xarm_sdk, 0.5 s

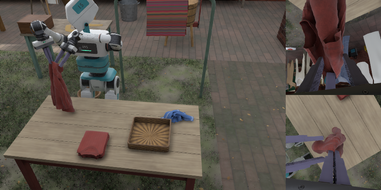R 515 -101 1273, 5 14 -99, 79 -61 -5, 3. L 485 -71 1238, 76 -35 -54, 42 91 0, 50. Base. Camera 1881 855 2106, -78 -17 -60, -19 98 -3
right.set_servo_cartesian([515.3, -101.4, 1273.0, -177.4, -8.5, 52.3])
right.set_gripper_position(19)
left.set_servo_cartesian([484.7, -70.8, 1237.9, -179.6, 57.1, 155.6])
left.set_gripper_position(331)
base.move(0.0, 0.0, 0.0)

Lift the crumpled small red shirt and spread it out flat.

right.set_servo_cartesian([515.0, -101.3, 1273.3, -177.4, -8.5, 52.3])
right.set_gripper_position(34)
left.set_servo_cartesian([485.1, -70.4, 1237.5, -179.6, 57.2, 155.6])
left.set_gripper_position(132)
base.move(-0.1, 0.0, 0.0)
